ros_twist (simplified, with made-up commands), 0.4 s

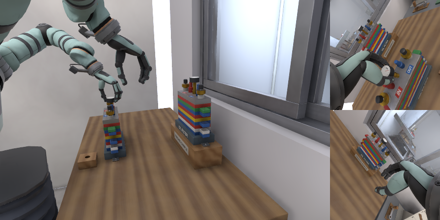R 427 -180 1112, 1 0 -100, 99 -12 1, 33, tips 13 16 105, 20 62 105, 6 62 106. L 441 97 1008, 0 1 -100, -76 65 1, 29, tips 12 -19 104, 20 -59 105, 5 -61 105. Base. Camera 222 -668 1180, 50 82 -28, 85 -53 -5

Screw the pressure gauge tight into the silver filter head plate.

right_twist: {linear: {x: 0.000, y: 0.000, z: 0.000}, angular: {x: 0.00, y: 0.00, z: 0.00}}
right_gripper: {position: 0.033}
right_thumb: {thumb_x: 0.000, thumb_y: 0.000, thumb_z: 0.000}
right_index: {index_x: 0.000, index_y: 0.000, index_z: 0.000}
right_middle: {middle_x: 0.000, middle_y: 0.000, middle_z: 0.000}
left_twist: {linear: {x: 0.001, y: 0.001, z: 0.001}, angular: {x: 0.00, y: 0.00, z: 0.12}}
left_gripper: {position: 0.033}
left_thumb: {thumb_x: 0.003, thumb_y: 0.039, thumb_z: 0.008}
left_index: {index_x: 0.003, index_y: -0.024, index_z: 0.004}
left_middle: {middle_x: 0.000, middle_y: -0.022, middle_z: 0.005}
cmd_vel: {linear: {x: 0.000, y: 0.000}, angular: {z: 0.000}}
